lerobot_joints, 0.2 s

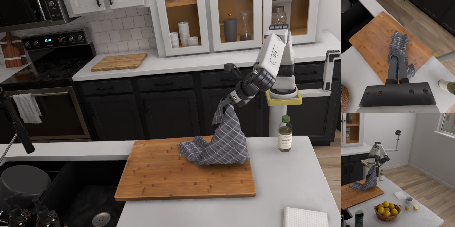R joints 16 38 63 -48 98 111, 566 -272 319, -45 -64 -62, -82 57 0, 2. Camera 1486 -233 819, -84 -23 -49, -17 97 -16
{"j1.pos": 15.6, "j2.pos": 38.4, "j3.pos": 63.0, "j4.pos": -48.0, "j5.pos": 97.6, "j6.pos": 111.1, "grip.pos": 3}

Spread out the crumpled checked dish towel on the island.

{"j1.pos": 13.1, "j2.pos": 41.7, "j3.pos": 62.6, "j4.pos": -42.9, "j5.pos": 95.6, "j6.pos": 115.2, "grip.pos": 0}
